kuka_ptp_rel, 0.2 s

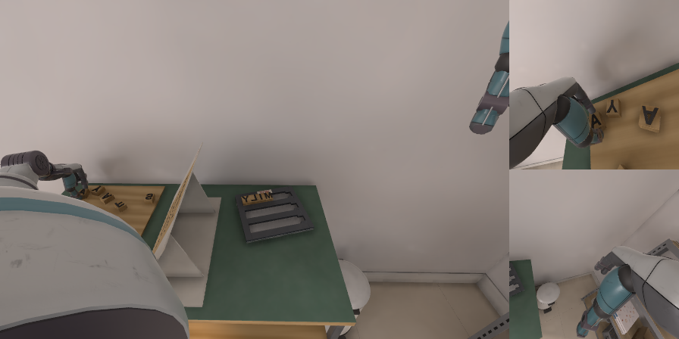R joints 119 20 -64 111 70 -113 81, 597 76 1374, 0 0 -100, 100 0 0, 119, tips 21 -14 152, 30 130 154, 6 130 155. L joints -20 41 74 72 51 -58 -5, 95 1054 856, 1 3 -100, -51 -86 -3, 23, tips 22 -28 153, 22 -88 155, 9 -54 93. Torso joints 508. Base. Camera 154 65 1492, 53 60 -60, 75 -66 0

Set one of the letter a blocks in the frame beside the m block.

L: PTP_REL {A1 0.06, A2 -0.02, A3 -0.08, A4 -0.14, A5 0.03, A6 0.13, A7 -0.10}
L: GRIP(17.6)
L: SET_thumb({thumb_x 0.1, thumb_y -2.0, thumb_z 0.0})
L: SET_index({index_x -0.2, index_y 2.9, index_z 0.0})
